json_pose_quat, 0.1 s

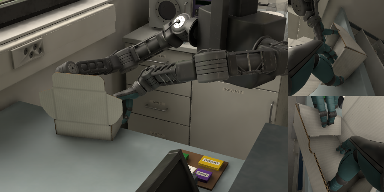R 573 -287 15, 2 2 -100, 19 98 2, 96, tips 16 -9 123, 21 106 124, 4 107 125, -12 106 122. L 480 -170 55, 46 18 -87, -59 79 -16, 49, tips 15 -18 125, 24 -84 125, 7 -81 125, -10 -40 64. Base. Camera 1294 1048 859, -55 -71 -43, -79 62 -1
{"right": {"position": [0.573, -0.287, 0.015], "rotation": [0.009, 0.095, 0.995, 0.010], "gripper": 0.096, "thumb": [0.016, -0.009, 0.123], "index": [0.021, 0.106, 0.124], "middle": [0.004, 0.107, 0.125], "ring": [-0.012, 0.106, 0.122]}, "left": {"position": [0.480, -0.170, 0.055], "rotation": [0.257, -0.324, 0.911, 0.005], "gripper": 0.049, "thumb": [0.015, -0.018, 0.125], "index": [0.024, -0.084, 0.125], "middle": [0.007, -0.081, 0.125], "ring": [-0.010, -0.040, 0.064]}, "base": [0.000, 0.000, 0.000]}

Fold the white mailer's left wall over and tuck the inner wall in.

{"right": {"position": [0.565, -0.285, -0.007], "rotation": [-0.003, 0.099, 0.995, -0.003], "thumb": [0.021, -0.008, 0.123], "index": [0.022, 0.106, 0.124], "middle": [0.001, 0.109, 0.126], "ring": [-0.012, 0.107, 0.122]}, "left": {"position": [0.477, -0.165, 0.050], "rotation": [0.274, -0.313, 0.908, 0.039], "gripper": 0.046, "thumb": [0.015, -0.019, 0.125], "index": [0.023, -0.079, 0.125], "ring": [-0.010, -0.040, 0.063]}}
